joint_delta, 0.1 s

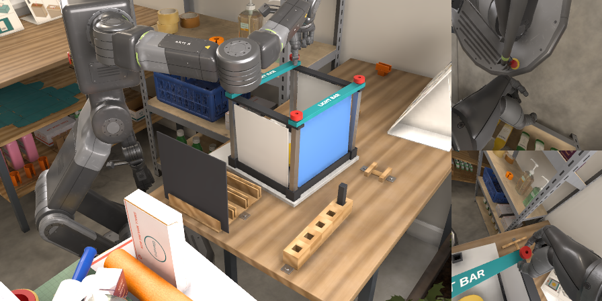R joints 86 47 -74 87 103 -69 -29, 521 -177 1068, 1 -1 -100, 40 92 -1, 20, tips 15 22 125, 15 72 125, 6 44 74, -10 40 66, -21 39 59. L joints -2 15 -69 31 -25 -23 2, 55 309 388, 14 72 -68, -8 69 72, 27, tips 15 -17 124, 15 -76 126, 7 -44 74, -10 -40 66, -21 -39 59. Torso joints 335. Base. Camera -68 -1364 1629, 24 79 -56, 95 -32 -5

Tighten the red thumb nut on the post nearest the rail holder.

R499417523341612340168501t500500500i500500500m500500500r500500500l500501500 L500501500503502499498499t500500500i500501500m500500500r500500499l500500500 B500500500
